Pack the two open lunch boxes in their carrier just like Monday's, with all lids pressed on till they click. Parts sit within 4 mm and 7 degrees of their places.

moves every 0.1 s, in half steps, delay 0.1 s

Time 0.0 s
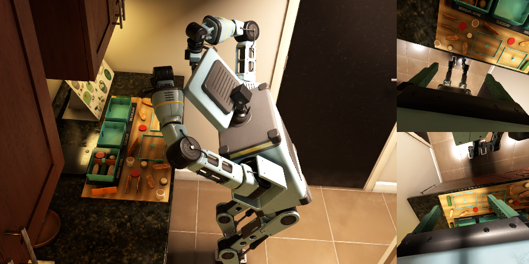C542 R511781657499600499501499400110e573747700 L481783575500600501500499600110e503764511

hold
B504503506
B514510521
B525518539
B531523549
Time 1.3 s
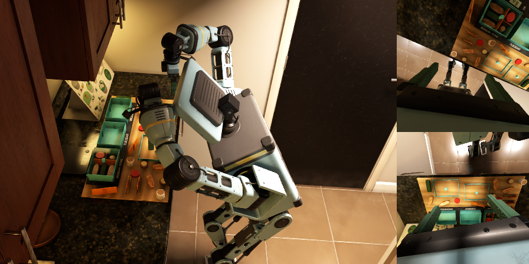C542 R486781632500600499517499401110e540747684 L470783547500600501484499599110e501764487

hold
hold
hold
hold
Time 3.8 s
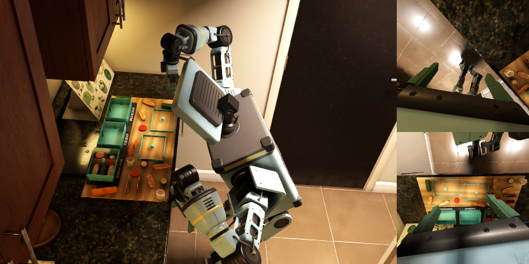C542 R486781632500600499517499401110e540747684 L505812476500600500450500587110e550791425

E484501
E463503
E449505
E455505
hold
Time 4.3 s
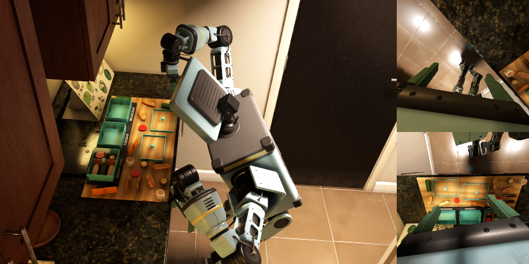C542 R486781632500600499517499401110e540747684 L505812476500600500450500587110e550791425

hold
hold
hold
hold
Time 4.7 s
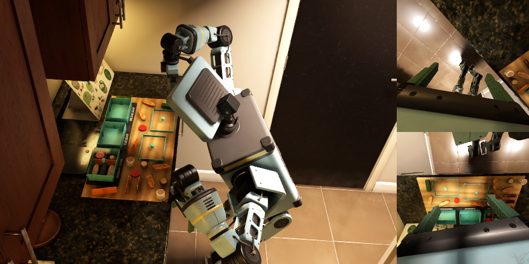C542 R486781632500600499517499401110e540747684 L505812476500600500450500587110e550791425

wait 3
R499500503500504500500
R498500507500510500500
R499502513501514502500
R498504518501520502500
R496504523499528503500
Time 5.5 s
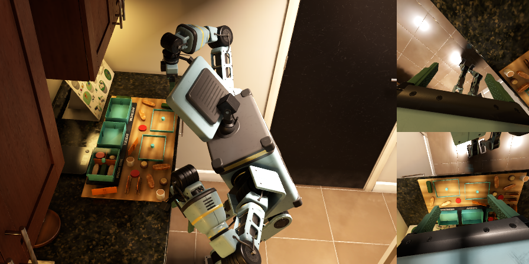C542 R486781634499600499509499400110e541747685 L505812476500600500450500587110e550791425

R494504525499532503500
R494506530499538503500e509514514
R496506536501544502500e511518517
R496508540500548504500
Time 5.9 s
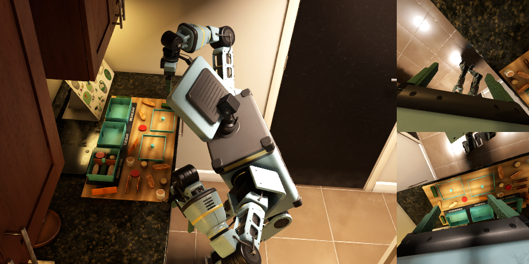C542 R485782640497600499483498402110e544750688 L505812476500600500450500587110e550791425

R494510543500552504500
R495512544499556503500e517518517
R496514548497560503500e516524522
R497518550497562503500e519526523
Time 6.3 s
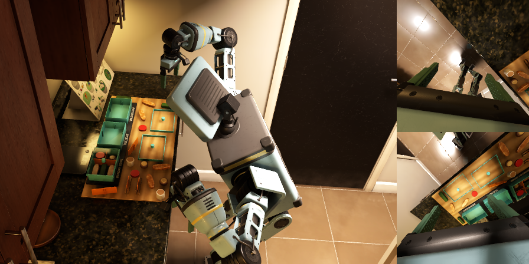C542 R484785649495600500446497416110e548754692 L505812476500600500450500587110e550791425

R497520550496566501500e518526521
R499522549496568501500e518526519
R499524549496570501500e518528521
R499528549496570501500e516530522
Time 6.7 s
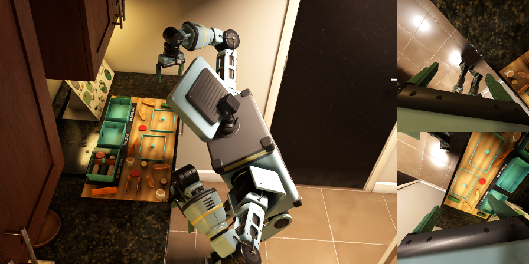C542 R483789661493600499412494452110e552760697 L505812476500600500450500587110e550791425

R501532549496572500500e516532520
R500534547496572500500e513534519
R501534544496572500500e511534519
R501534542496570500500e509536520
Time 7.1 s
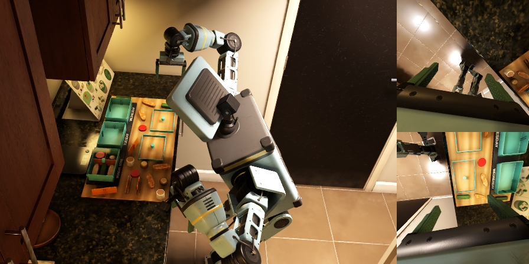C542 R484796671493600499400493504110e555768701 L505812476500600500450500587110e550791425

R500536540496570500500e508534516
R500540536497568497500e506534515
R501540532497566497500e504534516
R500538528497564497500e501532515
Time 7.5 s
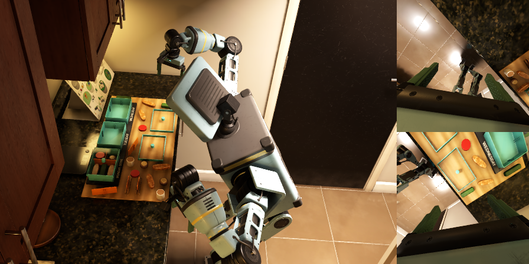C542 R484805679494600499415496553110e556775705 L505812476500600500450500587110e550791425

R498538524497560497500e499532513
R498538522499558496500e498530511
R498536518499556496500e497528510
R497534516499552496500e497528510
